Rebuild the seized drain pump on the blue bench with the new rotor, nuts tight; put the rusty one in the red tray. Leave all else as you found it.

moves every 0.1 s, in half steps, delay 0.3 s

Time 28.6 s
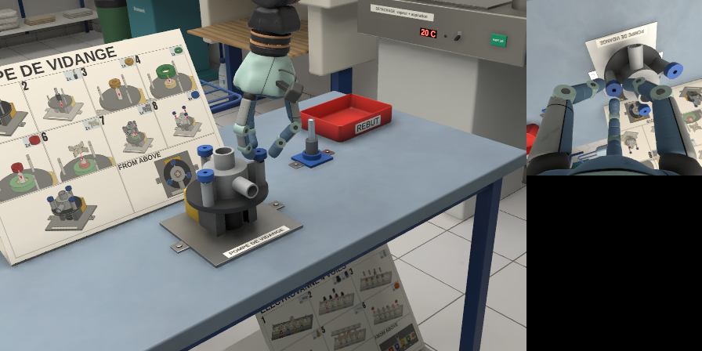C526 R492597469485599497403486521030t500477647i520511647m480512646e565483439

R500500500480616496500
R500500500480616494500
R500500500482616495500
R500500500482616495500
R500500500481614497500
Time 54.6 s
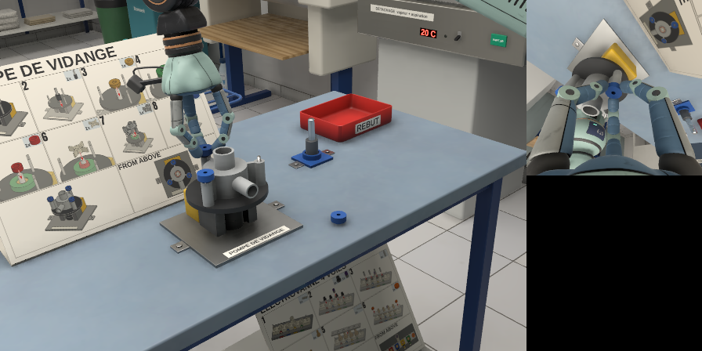C526 R470599477512598485550507586020t500482647i514509646m483508647e538515449

R500500500485384519500t500511495i491493495m511497496
R500500500486382518500
R500500500486386518500
R500500500486384518500
R501500498486382518500
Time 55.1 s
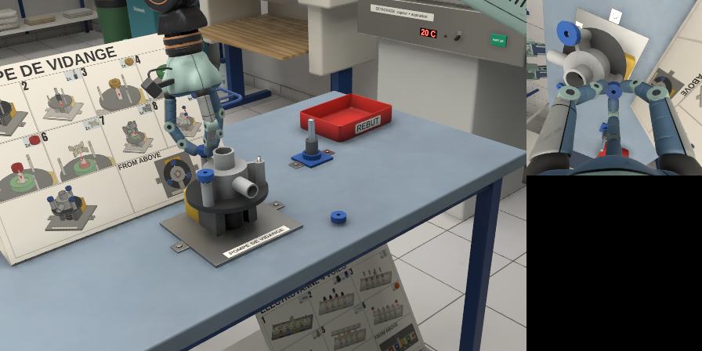C526 R470599477512598485445519582020t500481647i515509646m485507646e538515449

R501500498486382518500i488492493m508497497
R501500498486384518500
R501500498486384518500
R501500498486384518500
R500500500486384518500
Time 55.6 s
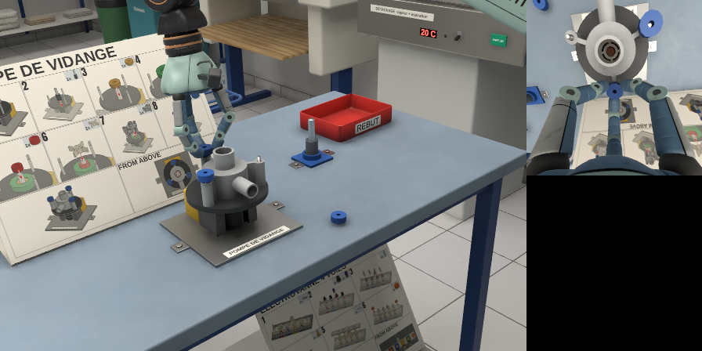C526 R470599477511598486401510487019t500482647i517509647m486508645e539515449

R500500500487384516500
R501500498487384516500
R501500498486382518500
R503500499486384518500
R503500499486384518500
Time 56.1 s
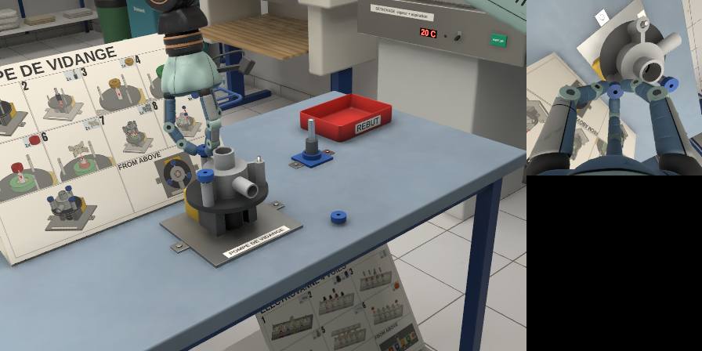C526 R470599477511598486465491407019t500483646i516510647m485509646e539514449

R503500499487392516500t500508497i488490493m510495496
R502500501493432510500
hold
hold
R502500501498500499500
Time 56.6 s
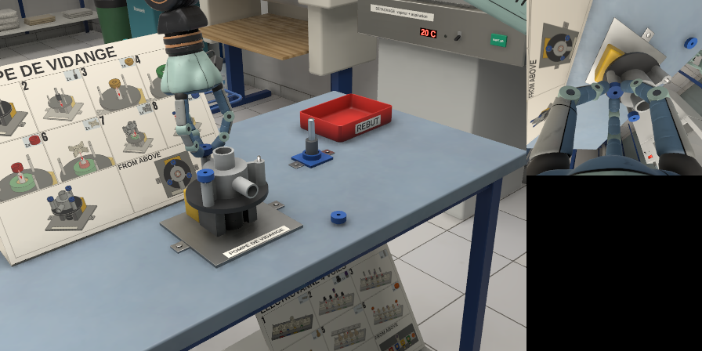C526 R470599477511598486567482428020t500484646i516510647m484509647e539514449

Ri489489493m512496495
hold
Rt500506498i491492495m509497497
Rt500502499i497497498m503499499
R502500501501502498500t500499500i501501500m499500500
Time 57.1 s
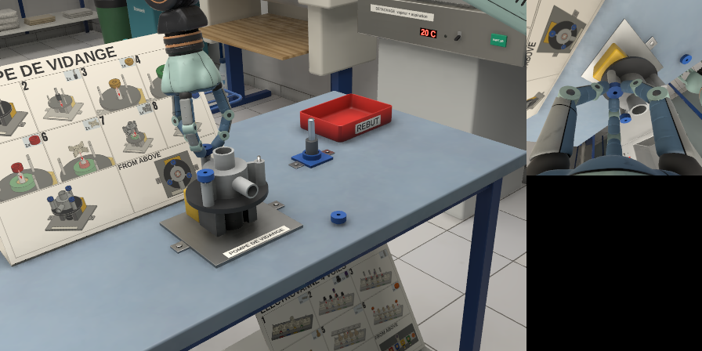C526 R470599477511598485575482436020t500483646i515510647m484509647e539514449

R502500501501504498500t500497500i503502500m497501500
R503498499502514496500t500496500i504502500m496502499
R503496499505554491500
R500492500510594485500t500498500i502501500
R499494502513612484500
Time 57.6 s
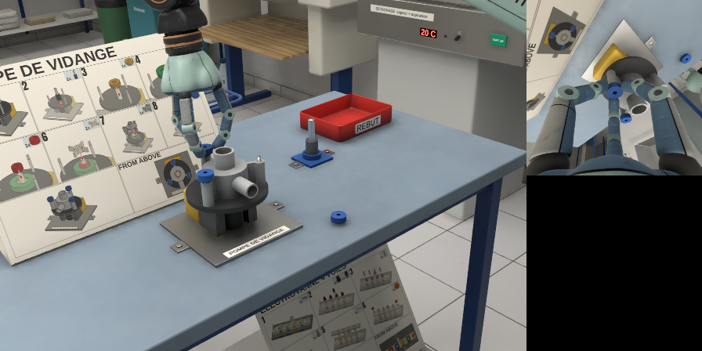C526 R470598477511598486573482434024t500481646i517511647m481510648e539514449

R498498499514616482500
R500500500512616481500t500499500i500499500m501500500
R500502500512618481500
R500500500514618482500
R500500500514618482500
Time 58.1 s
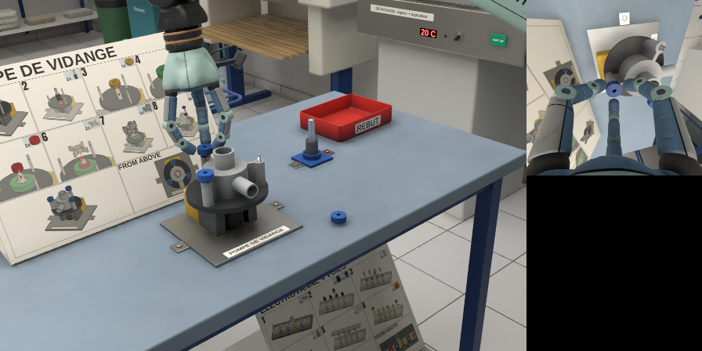C526 R470597477511598486491487401030t500478646i520512647m479511647e539514449

R500500500514618482500
R500500500512616481500
R500500500511614483500
R500500500514616482500
R500500500514616482500
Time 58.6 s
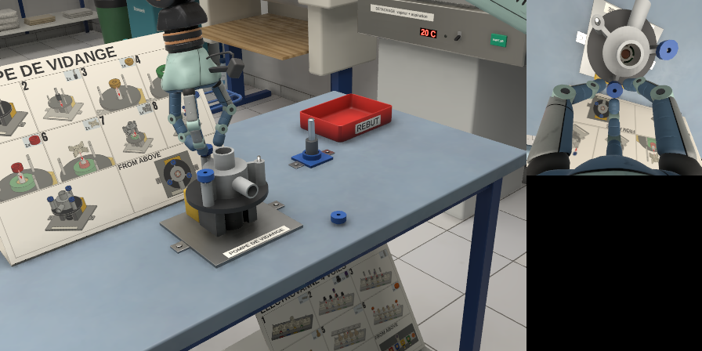C526 R470597477511598486407506463030t500477646i520512647m480511647e539514448

R500500500511616483500
R500500500511616483500
R500500500514618482500
R500500500514614482500
R500500500514616482500
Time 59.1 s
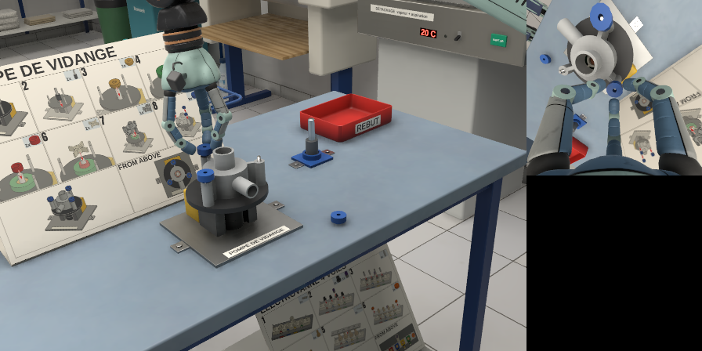C526 R470597477511598485427518566030t500477646i520512647m480511647e539514449

R500500500512618481500
R500500500511616483500
R500500500514616482500
R500500500514614482500
R500502500514618482500
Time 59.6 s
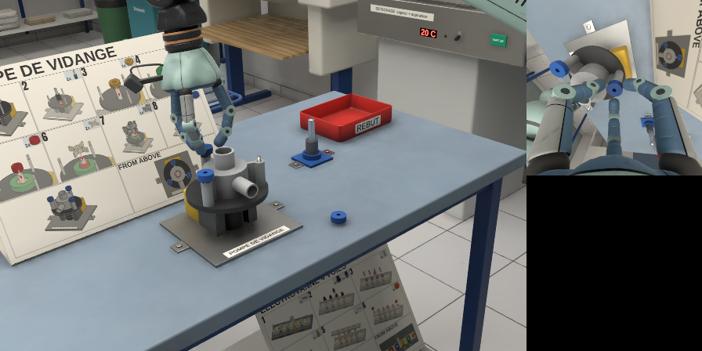C526 R470597477512598485528511595030t500477646i520512647m480511647e539514449

R500504500514616482500
R500506500514618482500
R500506500511608483500
R500504500507568490500
R500502500504524497500
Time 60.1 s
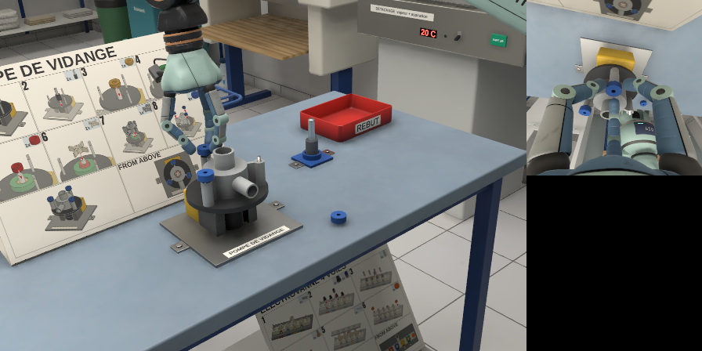C526 R470598477511598485598492519030t500477646i520512647m480511647e539514449

hold
hold
R500500500498498499500t500504500i495497500m505498500
R498500499498496499500
R498500499500494500500t500504501i495497500m505497500
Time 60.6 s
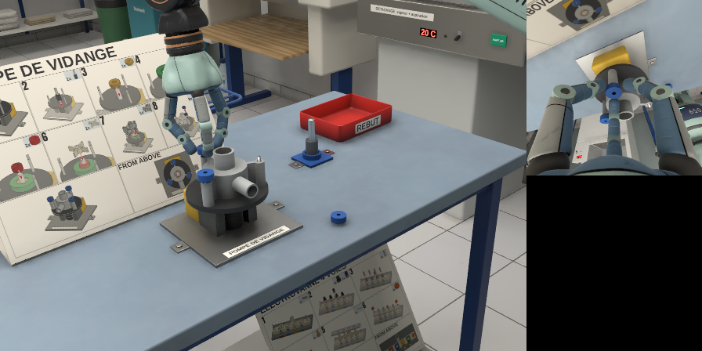C526 R470599477511598486596486477030t500477646i520512647m480511647e539514449

R500500500499484502500t500504501i495497500m501499500
R500500500494448508500t500502499i496497498m504497498
R500500500490408515500t500505496i492495495m508495495
R500500500488386519500t500508495i489493493m513494493
R500498500488384519500
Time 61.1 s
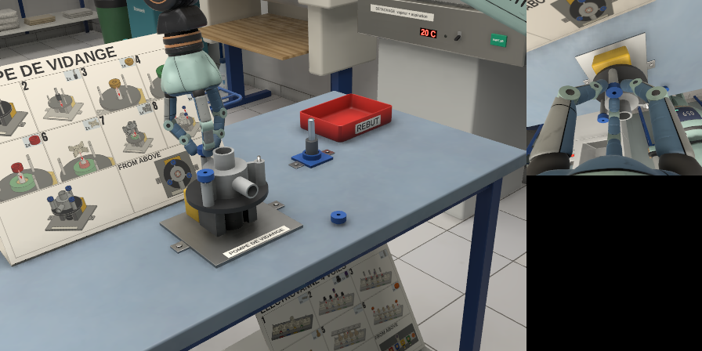C526 R470599477511598485598487488022t500481648i516510648m483510647e539515449

R500498500486384518500i491494495
R500498500486384518500m512496495
R501498498488384519500
R501498498488382519500t500509496
R500498500487382516500
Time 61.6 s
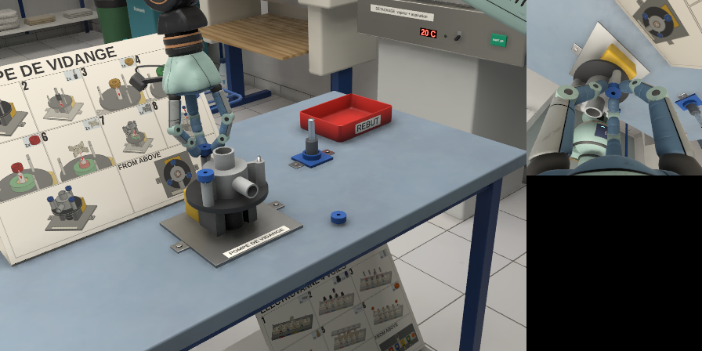C526 R470599477511598486560505580020t500481646i515508646m484508646e539515449

R500500500487382516500
R502500501486382518500
R502498501486384518500
R502498501488384519500
R500500500489384517500i489494495m509496497
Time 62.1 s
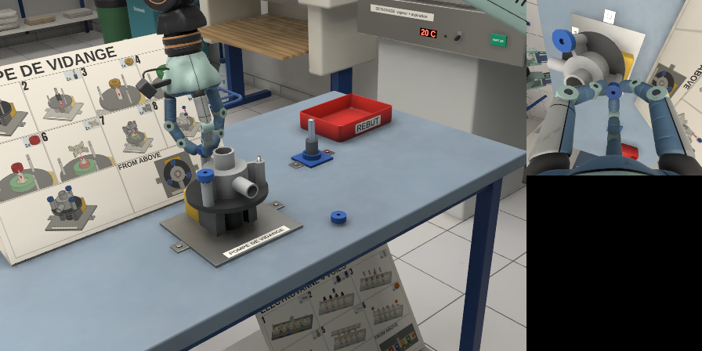C526 R470599477511598487455517588020t500481646i515508646m485508646e539514448

R500500500487384516500
R500500500487384516500
R500500500487384516500
R500500500487384516500i487495493m507495497
R500500500487382516500
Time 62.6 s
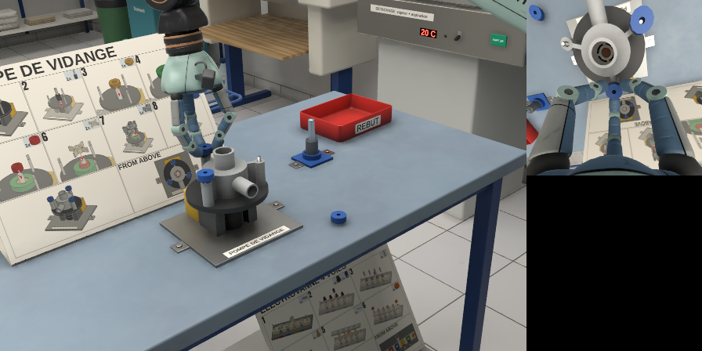C526 R470598477510599487401510498020t500481646i517508647m486509645e539513448

R500500500489382517500
R500500500489382517500
R500500500489384517500
R499500502487382516500
R499500502488384514500
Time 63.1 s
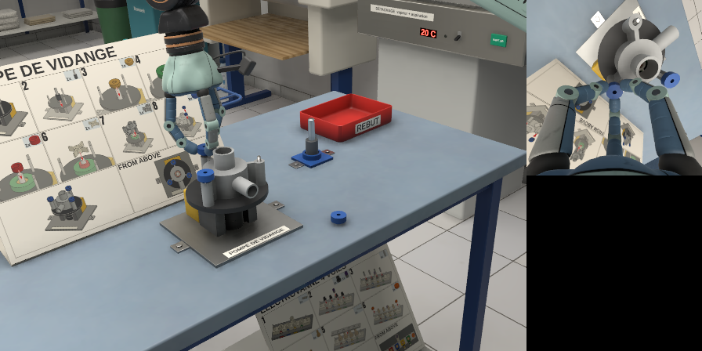C526 R470598477510599487455493411020t500482645i516509647m485509646e539513448

R500500500490384515500
R498500499490390515500t500506498i488492493m510493495
R498500499493430510500
hold
hold
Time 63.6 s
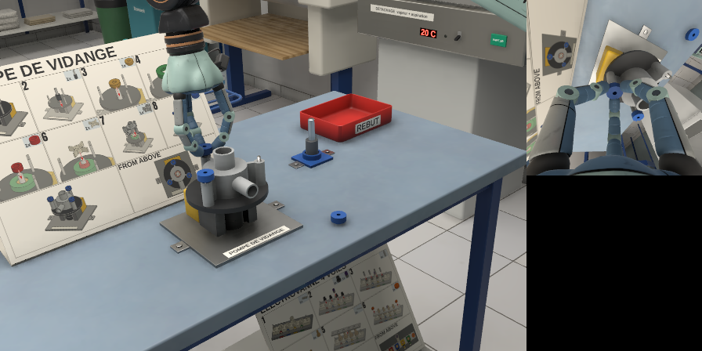C526 R470598477510599488560484421020t500483645i515509647m484510647e539513448

R500500500500500500500
hold
Rt500504498i491495495m509496496
Rt500502500i497498499m503499499
Rt500499500i501501500m499501500
